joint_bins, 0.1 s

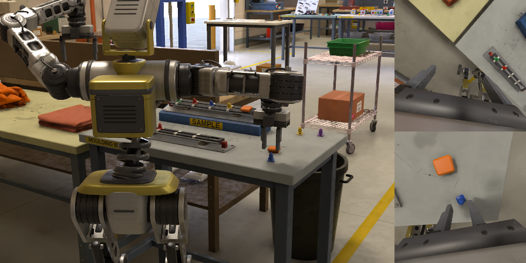R joints 85 132 -96 139 -95 81 -152, 149 -439 52, 0 0 -100, -36 -93 0, 36. L joints 135 46 -113 84 -61 104 -144, 448 275 313, 0 0 -100, 0 -100 0, 110. Torso joints 399. Base. Camera -1485 -315 569, 96 7 -27, 7 -100 -2

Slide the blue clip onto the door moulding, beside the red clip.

126 127 125 127 126 124 115 83 128 128 128 128 128 128 128 255 128 128 128 128
